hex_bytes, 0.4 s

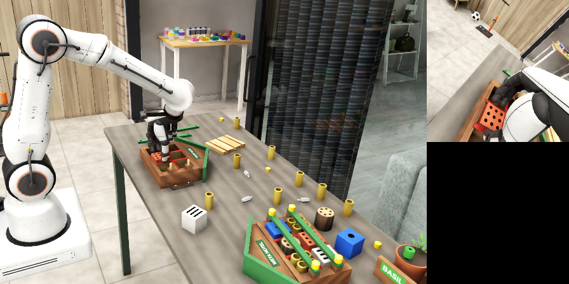R -164 644 1209, 1 100 -1, -46 1 89, 61, tips 21 25 177, 34 108 178, 9 108 178, -14 57 93, -31 56 84. Base. Camera 720, 2 44 90, 100 -4 0

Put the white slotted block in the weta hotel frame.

67F7275B17FE7FC8386EB8007B180080084D800800840800800800800800800800800800800
